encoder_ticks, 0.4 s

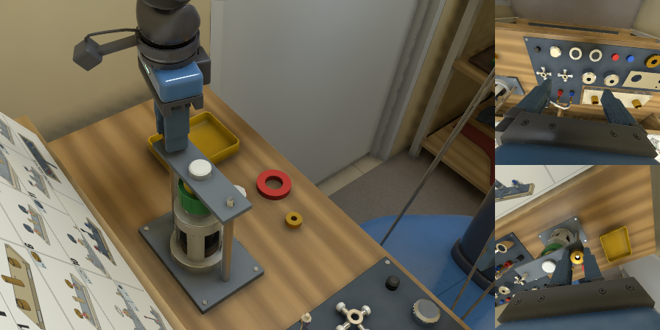R joints -4 48 52 0 -100 -167, 692 -171 201, 0 0 -100, -15 -99 0, 24. L joints 1 0 123 0 -107 -1, 467 221 184, 28 0 -96, 0 100 0, 94. Torso joints 757. Base. Camera 916 297 703, -41 -54 -73, -84 54 6
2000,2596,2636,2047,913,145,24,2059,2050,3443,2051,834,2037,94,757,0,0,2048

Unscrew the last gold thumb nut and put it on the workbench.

2000,2593,2638,2046,912,140,39,2059,2050,3443,2051,833,2036,94,757,0,0,2048
